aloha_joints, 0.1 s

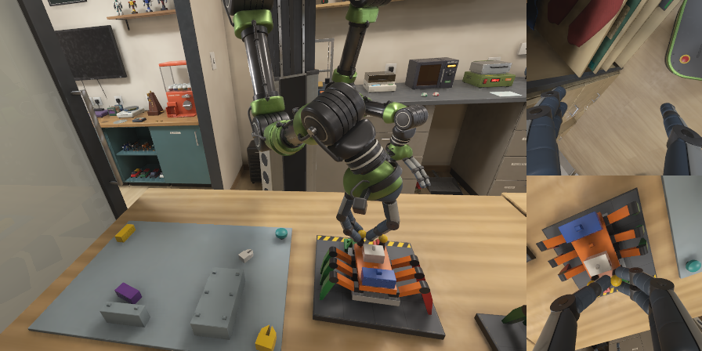R joints 9 15 104 28 -90 142, 578 -247 968, -2 2 -100, -80 -60 1, 5, tips 0 -12 145, 12 10 146, -12 10 146. L joints 0 -25 117 0 -107 0, 330 221 798, 42 0 -91, -91 0 -42, 126, tips 0 75 145, 12 -74 147, -12 -74 147. Torso joints 672. Base. Camera 841 -559 1312, -80 35 -48, 44 89 -8
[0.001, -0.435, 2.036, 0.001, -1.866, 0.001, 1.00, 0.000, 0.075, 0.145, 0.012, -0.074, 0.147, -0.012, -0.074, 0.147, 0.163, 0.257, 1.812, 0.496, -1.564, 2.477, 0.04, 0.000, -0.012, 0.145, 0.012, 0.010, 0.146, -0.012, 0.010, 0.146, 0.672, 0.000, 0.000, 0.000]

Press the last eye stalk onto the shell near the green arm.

[0.001, -0.435, 2.036, 0.001, -1.866, 0.001, 1.00, 0.000, 0.075, 0.145, 0.012, -0.074, 0.147, -0.012, -0.074, 0.147, 0.164, 0.254, 1.807, 0.497, -1.557, 2.472, 0.00, 0.000, -0.004, 0.142, 0.012, 0.004, 0.144, -0.012, 0.005, 0.144, 0.672, 0.000, 0.000, 0.000]
